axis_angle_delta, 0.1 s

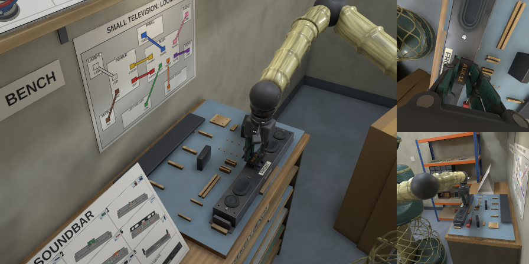R 617 -159 105, 3 0 -100, 93 -37 3, 25. Base. Camera 631 727 897, 15 -77 -62, -98 -18 -1

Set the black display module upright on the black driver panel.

position: -1.1 0.8 -0.4; rotation: 0.19 -0.98 0.00 1.1; gripper: 1.7
base: 0.0 0.0 0.0
